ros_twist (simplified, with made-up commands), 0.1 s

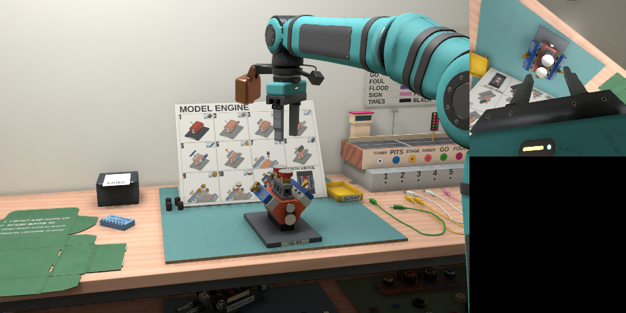R 618 330 264, 0 -1 -100, -90 44 0, 60. Camera -433 289 473, 96 15 -24, 15 -99 -1

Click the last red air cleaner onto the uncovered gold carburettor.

twist: {linear: {x: -0.001, y: 0.000, z: 0.034}, angular: {x: 0.00, y: 0.00, z: 0.00}}
gripper: {position: 0.060}
